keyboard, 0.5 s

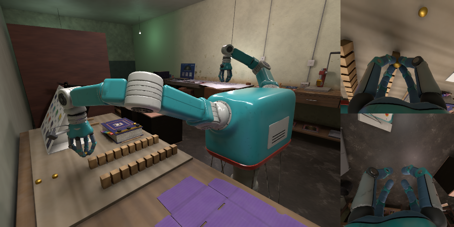R 405 136 1228, 1 100 0, -15 0 99, 28, tips 0 -21 123, 21 0 123, 0 21 124, -21 0 123. L -330 323 546, 1 100 1, -98 1 -19, 13, tips 0 12 123, 12 0 123, 0 -14 124, -14 0 123. Base. Camera 410, 0 30 95, 100 1 0

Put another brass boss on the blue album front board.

L> d14 r16 w116 e43 j1 x13
